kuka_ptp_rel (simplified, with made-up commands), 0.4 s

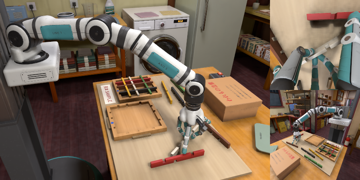R joints 31 77 46 2 56 -157, 684 -361 39, 3 2 -100, -58 82 0, 16, tips 0 -16 147, 112 -37 130, 10 13 147, -10 13 147, -112 -37 130. Torso joints 784. Base. Camera 277 -1018 710, 21 83 -51, 97 -25 -1

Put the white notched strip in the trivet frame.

PTP_REL {A1 -0.02, A2 0.09, A3 -0.10, A4 -0.01, A5 0.01, A6 0.02}
GRIP(0.0)
SET_thumb({thumb_x 0.0, thumb_y 12.0, thumb_z -6.1})
SET_index({index_x -1.3, index_y 0.0, index_z 1.3})
SET_middle({middle_x -6.4, middle_y -8.7, middle_z -4.6})
SET_ring({ring_x 7.4, ring_y -10.2, ring_z -5.3})
SET_little({little_x 1.5, little_y 0.1, little_z 1.5})
